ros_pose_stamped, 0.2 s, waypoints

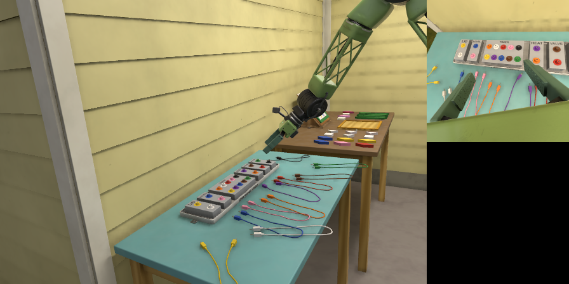R 871 3 1036, 68 24 -69, 34 -94 1, 104. Base. Camera 367 1144 1400, 54 -80 -26, -84 -54 -8
pose: {position: {x: 0.8715, y: 0.0031, z: 1.0356}, orientation: {x: -0.906, y: -0.160, z: -0.386, w: 0.065}}
gripper: {position: 0.1040}
base: {forward: 0.0000, left: 0.0000, turn_left: 0.000}

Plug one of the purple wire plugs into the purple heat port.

pose: {position: {x: 0.8715, y: 0.0031, z: 1.0156}, orientation: {x: -0.906, y: -0.161, z: -0.385, w: 0.065}}
base: {forward: 0.0000, left: 0.0002, turn_left: 0.000}
